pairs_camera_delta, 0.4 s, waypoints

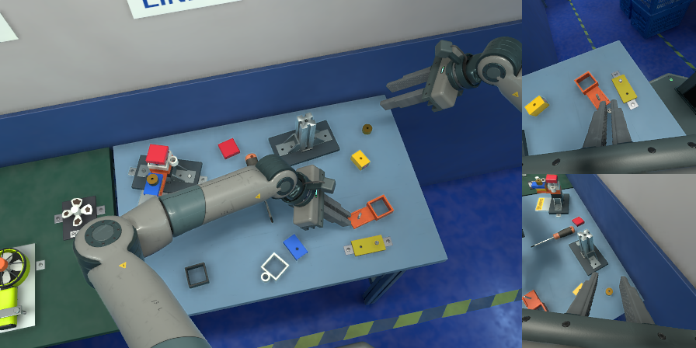R 297 -180 1104, -57 11 81, 38 -84 39, 42. L 193 103 1118, 64 38 67, -8 90 -43, 9. Base. Camera 1123, -3 -43 -90

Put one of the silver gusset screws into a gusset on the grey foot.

R: position x=+0 y=+0 z=+0 rotation rx=+0.0 ry=+0.1 rz=+0.0 grip=-1 | L: position x=-93 y=-131 z=+54 rotation rx=+0.1 ry=-6.9 rz=-14.5 grip=-9 | base forward=+0 left=+0 turn_left=+0.0
